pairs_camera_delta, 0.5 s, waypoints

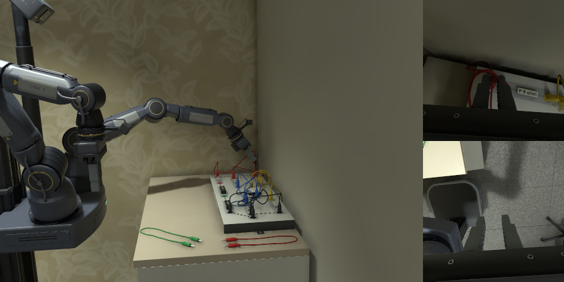R -293 112 1036, 4 98 20, 8 20 -98, 25. L 190 79 1858, 59 76 29, 23 19 -95, 11. Base. Camera 1371, -3 -98 -20

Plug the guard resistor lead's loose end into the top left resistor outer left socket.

R: position x=+0 y=+0 z=+0 | L: position x=+6 y=+33 z=+5 rotation rx=+1.0 ry=+3.4 rz=-4.5 grip=-11
